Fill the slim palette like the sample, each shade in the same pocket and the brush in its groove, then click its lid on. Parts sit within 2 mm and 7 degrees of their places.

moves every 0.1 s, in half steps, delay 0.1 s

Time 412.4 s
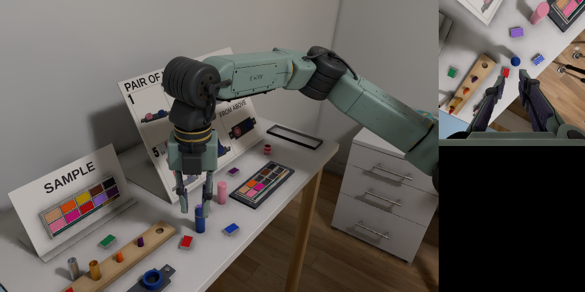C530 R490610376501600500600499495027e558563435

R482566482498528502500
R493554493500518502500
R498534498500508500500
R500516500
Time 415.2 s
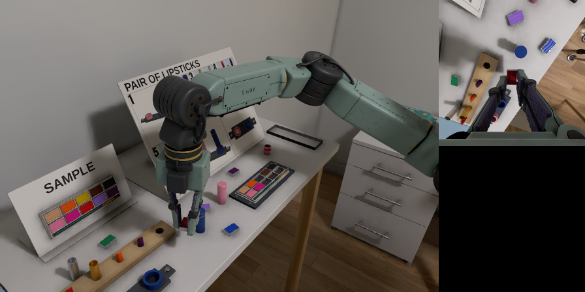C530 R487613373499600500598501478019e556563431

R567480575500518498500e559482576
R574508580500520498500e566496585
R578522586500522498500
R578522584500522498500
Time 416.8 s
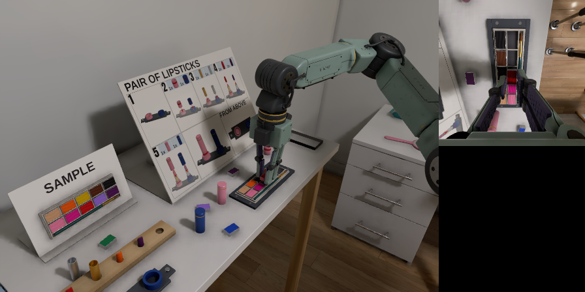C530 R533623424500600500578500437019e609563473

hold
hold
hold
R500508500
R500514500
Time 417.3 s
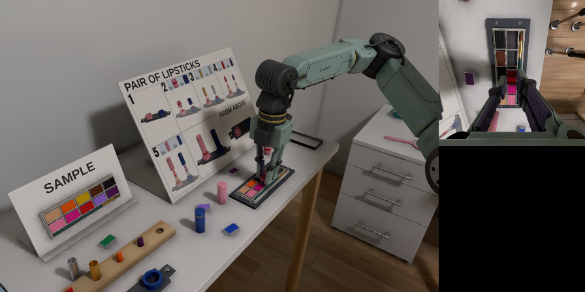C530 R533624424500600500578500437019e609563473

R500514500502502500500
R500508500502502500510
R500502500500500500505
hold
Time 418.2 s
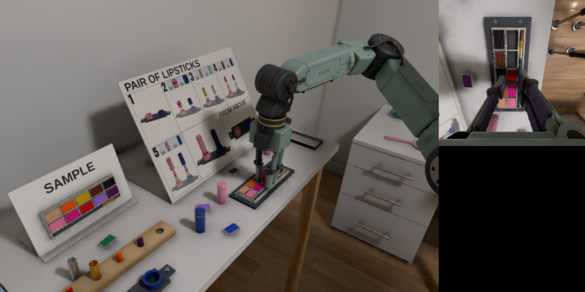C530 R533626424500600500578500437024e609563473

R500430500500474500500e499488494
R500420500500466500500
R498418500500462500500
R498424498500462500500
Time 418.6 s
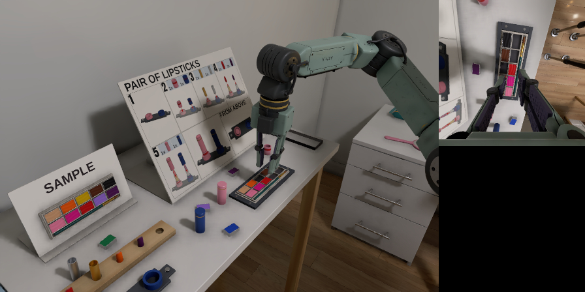C530 R533613424500600500587500451024e609561472

R491436493500460498500
R485450490500460498500
R476466487500462500500
R470474483500462500503
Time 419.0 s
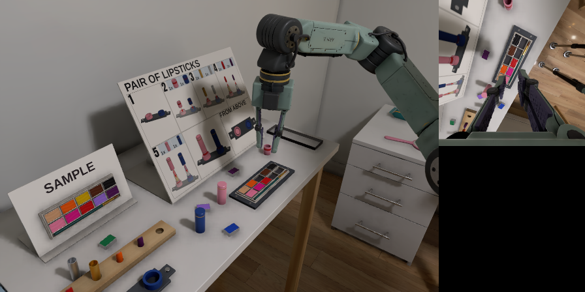C530 R531599423500600500597500477024e606558470

R465482480502462500500e452508487
R463488478502460500500
R461492478500460500500
R463492478500462500500
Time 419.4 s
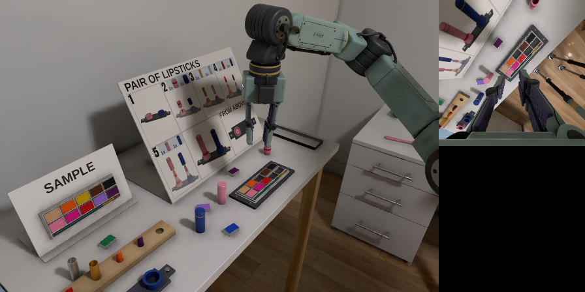C530 R524595419500600500600500506027e596559467

R461492478500462502500
R461492478500460502500
R463492478500462500503
R461492478500462500500
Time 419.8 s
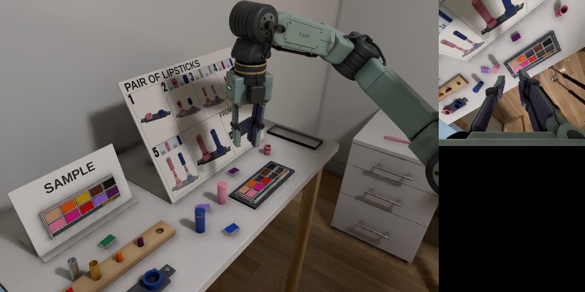C530 R516593415500600500594500534027e587560463

R461492478500462500500
R461494478500462500500
R461492478500460502500
R461492478500460502500
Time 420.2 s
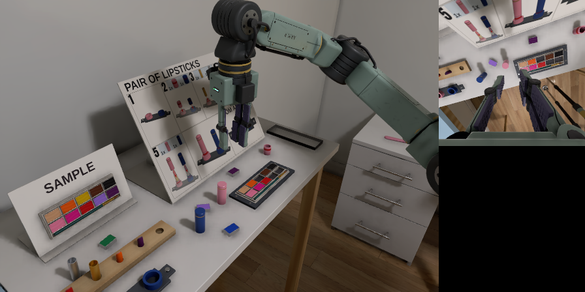C530 R507591410501600500579499561030e576562456

R463492478500462502500
R463492478500462500503
R463496480500462500500
R465502480500462500500
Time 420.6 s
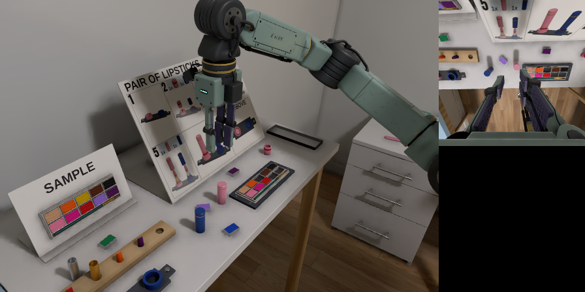C530 R500590405501600500559500581030e569562449

R470512483500462502500
R476524487500462502500
R483544490500462500500
R489560493500462500500e499520510
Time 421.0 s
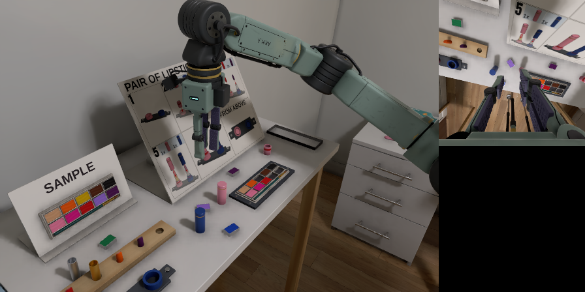C530 R494593401500600500534500594033e565566446

R496574496498462500500e506524519
R500582500498462502500e505536526
R500590502500462500500
R500584500500464500500
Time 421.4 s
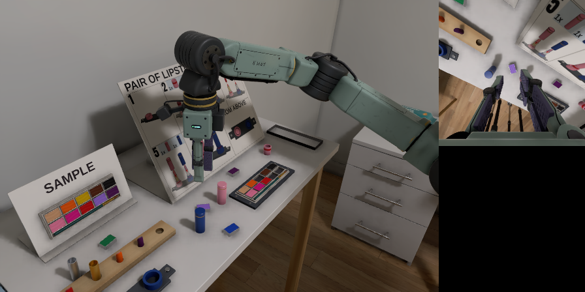C530 R493607401500600500510500599033e565570449

R500572500500468500500
R500552500500478500500
R500530500500488500500
R500514500
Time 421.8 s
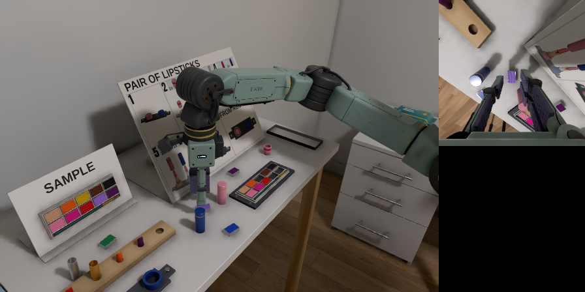C530 R493622401500600500488500599033e565578452

R500504500
hold
hold
hold
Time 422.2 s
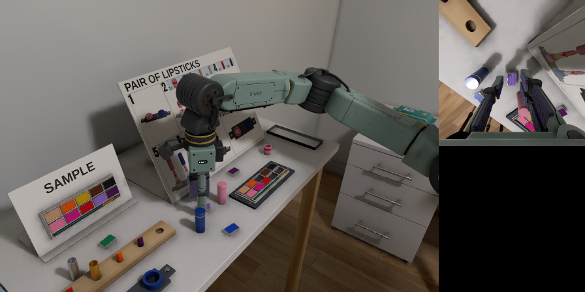C530 R493624401500600500486500599033e565579453

R500510500
R500520500498500500494
R500522500
R500518500
hold
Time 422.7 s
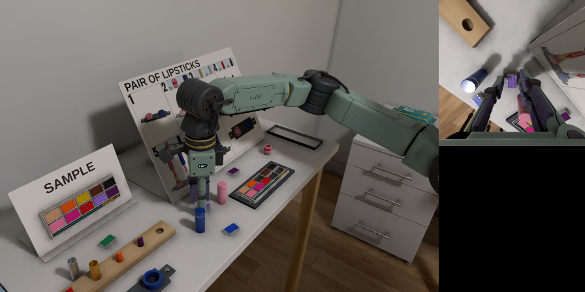C530 R493627401500600499486501599027e565581453

hold
hold
R500500500500500500489
hold
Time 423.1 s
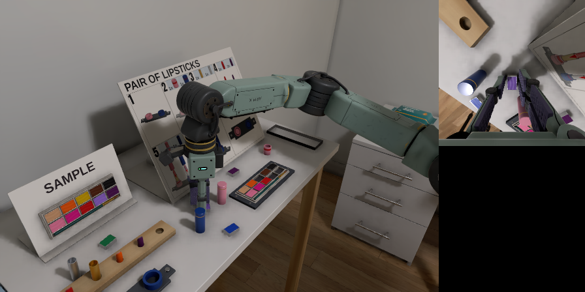C530 R493628401500600499486501599026e565582453

hold
hold
hold
hold
R500500500500500500496
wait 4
R500478500500498500500
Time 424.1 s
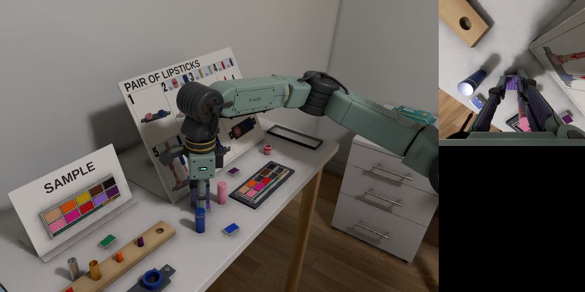C530 R493628401500600499486501599019e565582453

R502452502500494500500
R509424505502484500500e509452493
R519412512500476500500e524436499
R548432531500472500500
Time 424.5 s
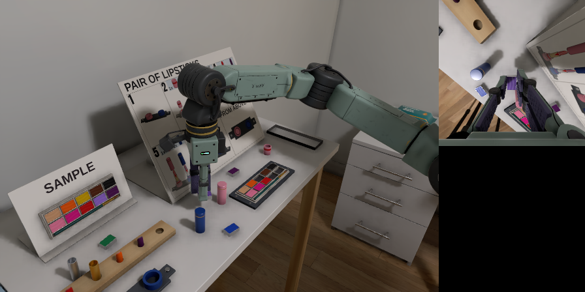C530 R494617402500600500478500598019e566577453

R574462548500468500500
R589488558500466500500
R594498562500466498500
R594502562500466498500e595492556
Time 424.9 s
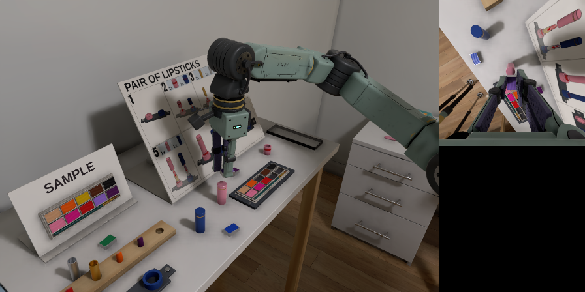C530 R511609413499600500454499589019e583571465

R594502562500468498500e600490549
R596502562500468498500
R591508558500468498500e599508539
R574536548500468498500e592506530
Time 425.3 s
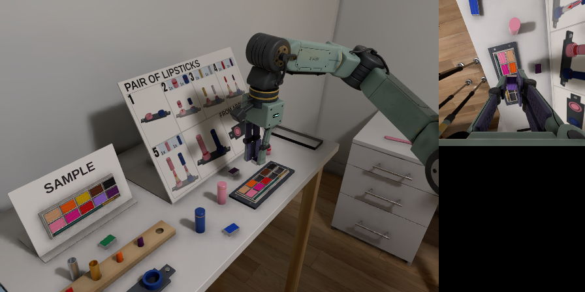C530 R530610426499600500435499576019e604571475

R554560536500470498500
R530564519500476498500
R511552507500486498500
R500530500
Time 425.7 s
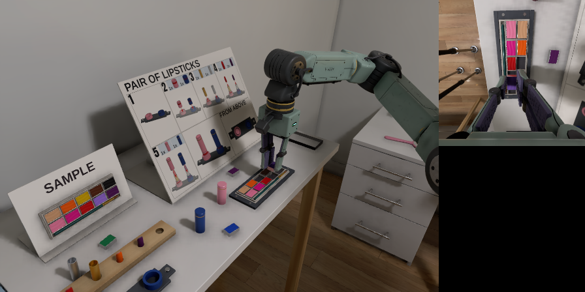C530 R538621431500600500423500564019e613575478

R500514500
R500504500
hold
hold
hold
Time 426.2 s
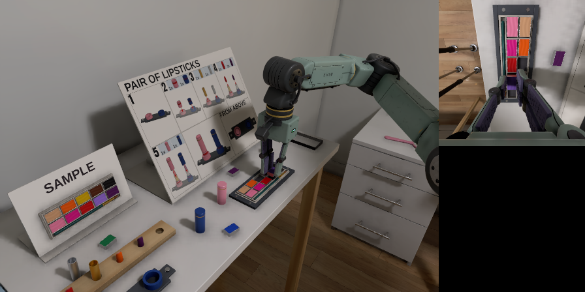C530 R538623431500600500423500563019e613577479

hold
R500506500
R500512500
R500514500
R500510500500500502510
R500504500500500502505
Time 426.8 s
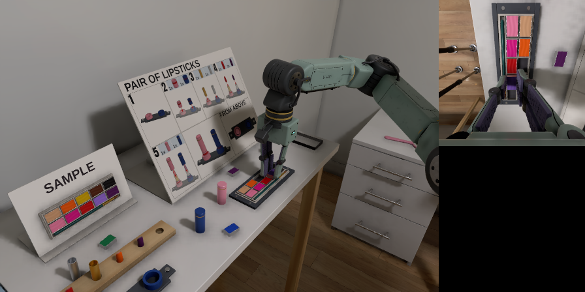C530 R538625431500600500423500563019e613578479

hold
hold
hold
hold
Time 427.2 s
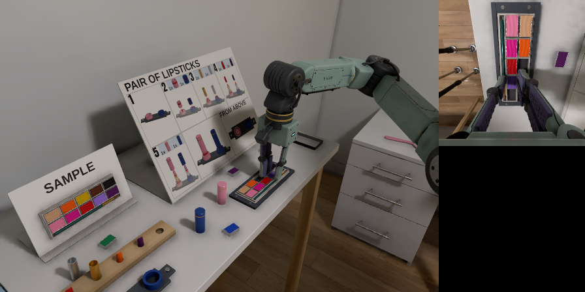C530 R538626431499600500423500563024e613579479

R494482503
R483466506
R451470514500502500500
R422488523500504498503
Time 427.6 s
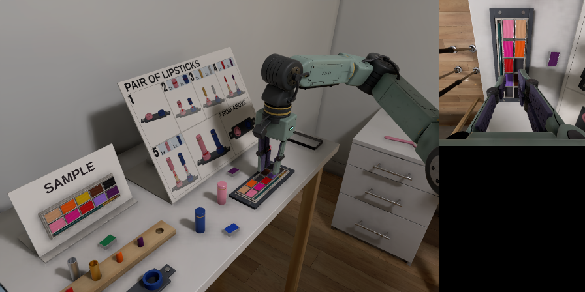C530 R535621432499600500423500563024e612577479

R405500529500506498500
R410502526500506500500
R434508520502506502500
R459516513
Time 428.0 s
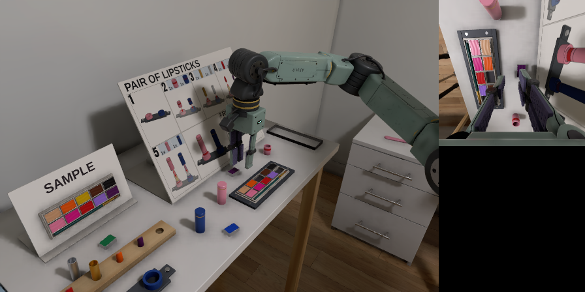C530 R516621437501600499426501567027e597576474

R483516506
R494510503
hold
hold
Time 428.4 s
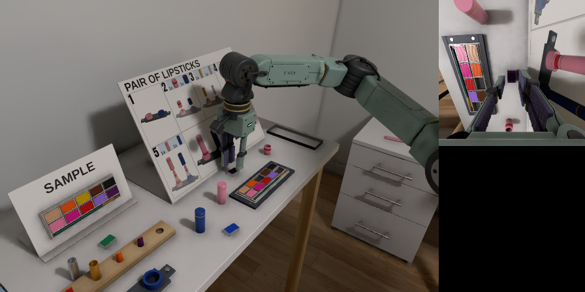C530 R513624438500600500426500567027e595577473

hold
R500512500
R502524500498500500500
R502526500
R500516500
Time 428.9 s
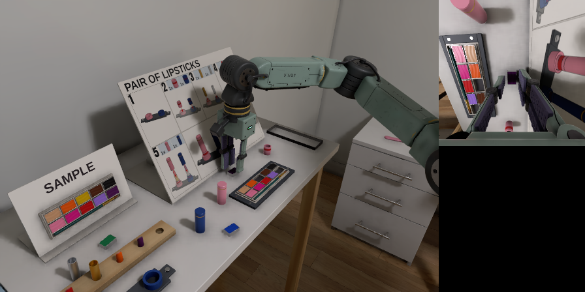C530 R514626438500600500426500567027e596578474

hold
R500502500
R500502500500500500489
hold
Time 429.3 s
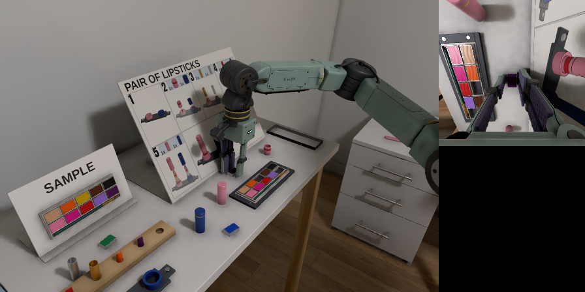C530 R514628438500600499426500567027e596579474

hold
hold
hold
hold
R502480500500500500496
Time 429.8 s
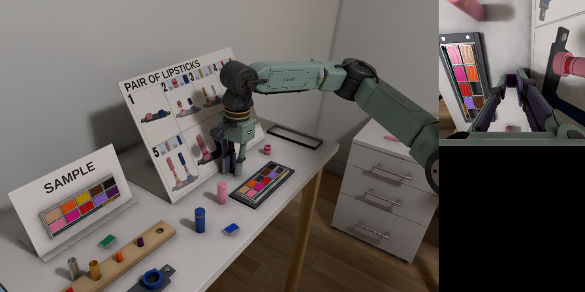C530 R514628438500600499426500567019e596579474

R508462501
R534454502502498500500
R563464501500496500500
R585478500500496500500
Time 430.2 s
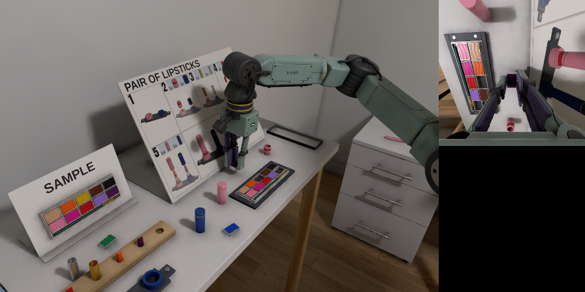C530 R518621438500600500425500567019e601575475

R597492501500496498500
R599500501500494498500
R589502500
R564512499e561498507
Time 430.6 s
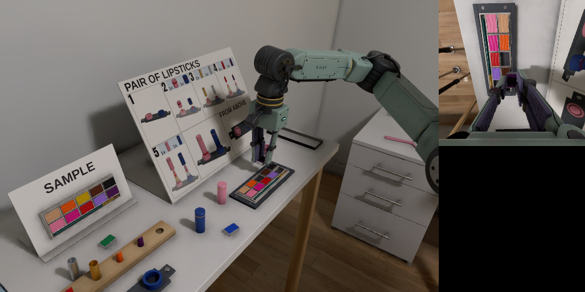C530 R535620438499600500423499564019e614576479

R536522500500498498500e540484499
R514520500e520486498
R504512502e506492497
hold
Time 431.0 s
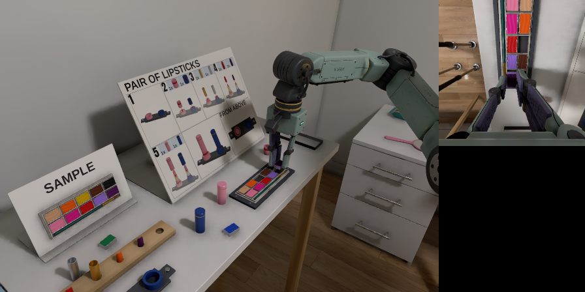C530 R544623438500600500422500563019e624574479

hold
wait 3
R500510500
R500518500
R500516500
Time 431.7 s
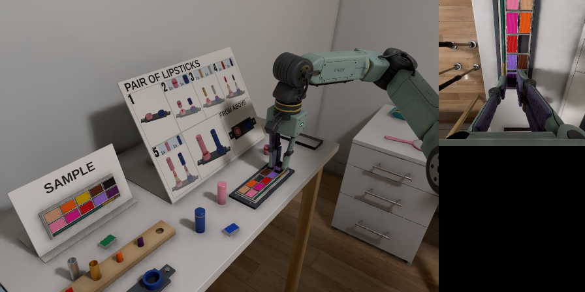C530 R544624438500600500422500563019e624574479

R500508500498500500510
R500502500500500500505
hold
hold
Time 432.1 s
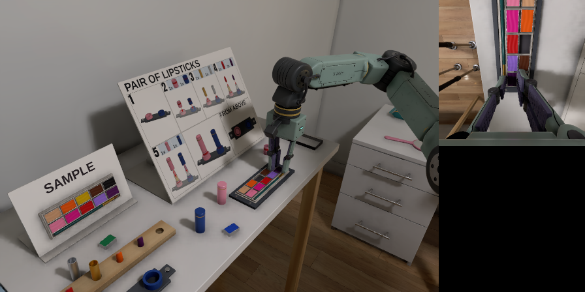C530 R544626438500600500422500563024e624575480

hold
hold
R498478500
R493454505
R478430519
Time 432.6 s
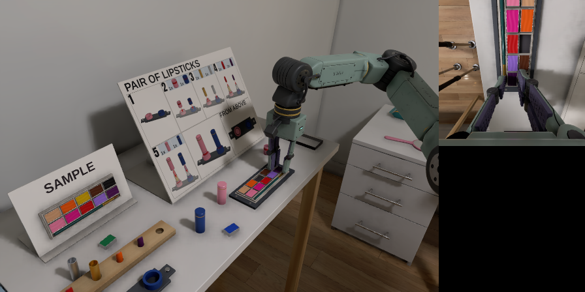C530 R544625438500600500422500563024e624574479

R464422534500500500503
R455418543
R451416548
R449418548
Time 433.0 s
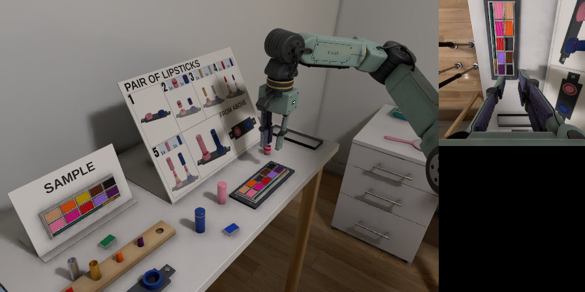C530 R537609444500600500422500563027e619568477

R447416548
R449416548
R451418548500500500503
R449418548
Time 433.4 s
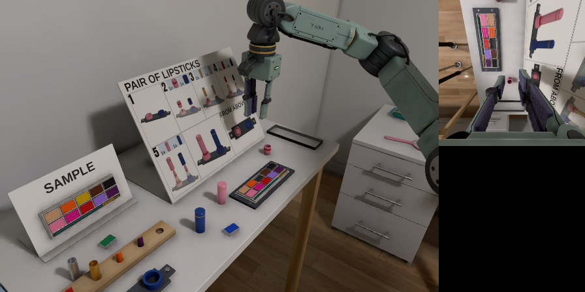C530 R527592454500600499422500563027e610561472

R453428544
R464454534
R478484523
R489502511
